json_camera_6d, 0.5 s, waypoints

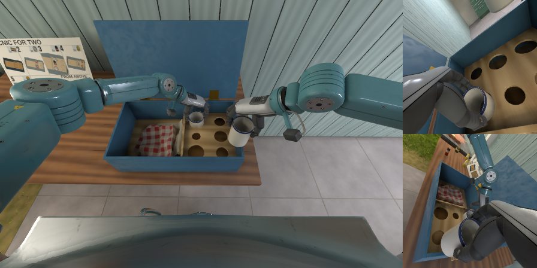R 124 -19 474, -1 54 84, -82 -49 31, 59, tips 16 10 124, 21 83 125, 4 85 126. L -21 -77 679, 0 54 84, -94 29 -18, 65, tips 15 -6 125, 21 -86 125, 5 -87 126. Base. Head 0 57. Camera 628, 0 -54 -84
{"right": {"position": [0.124, -0.019, 0.474], "rotation": [-0.577, 0.686, -0.443, -0.816, -0.489, 0.308], "gripper": 0.059, "thumb": [0.016, 0.010, 0.124], "index": [0.021, 0.083, 0.125], "middle": [0.004, 0.085, 0.126]}, "left": {"position": [-0.021, -0.077, 0.679], "rotation": [0.340, 0.793, -0.506, -0.940, 0.286, -0.183], "gripper": 0.065, "thumb": [0.015, -0.006, 0.125], "index": [0.021, -0.086, 0.125], "middle": [0.005, -0.087, 0.126]}, "base": [0.000, 0.000, 0.000], "head": [-0.001, 1.001]}

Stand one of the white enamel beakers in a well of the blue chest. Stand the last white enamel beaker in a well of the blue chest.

{"right": {"position": [0.104, -0.018, 0.476], "rotation": [-0.588, 0.680, -0.438, -0.809, -0.498, 0.313], "gripper": 0.045, "thumb": [0.015, 0.023, 0.123], "index": [0.020, 0.076, 0.125], "middle": [0.005, 0.080, 0.125]}, "left": {"position": [-0.047, -0.114, 0.593], "rotation": [0.370, 0.781, -0.504, -0.929, 0.310, -0.200], "gripper": 0.076, "thumb": [0.015, -0.001, 0.125], "index": [0.021, -0.093, 0.125], "middle": [0.005, -0.092, 0.126]}, "base": [0.000, 0.000, 0.000], "head": [-0.003, 0.998]}
